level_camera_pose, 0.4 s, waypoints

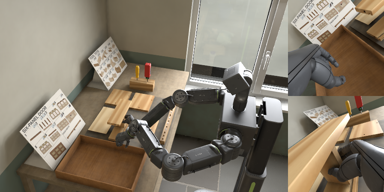R -131 1230 1433, -87 44 24, 27 0 96, 9, tips 13 29 104, 19 50 105, 6 50 105, -9 36 47, -18 35 42. L -99 1151 1130, 0 100 -1, 96 -1 -28, 14, tips 13 -21 104, 13 -58 106, 5 -36 63, -9 -34 56, -18 -33 50. Base. Camera 2134, 1 58 81, 100 -2 0
R467808608413544524527500596009t500500500i500500500m500500500r500500500l500500500 L475788533500600499596499472014t500500500i500500500m500500500r500500500l500500500 B500500500

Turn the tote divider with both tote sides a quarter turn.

R468786608414547518524506597000t508545465i496475486m498474483 L475788533500600499596500472013r500500499
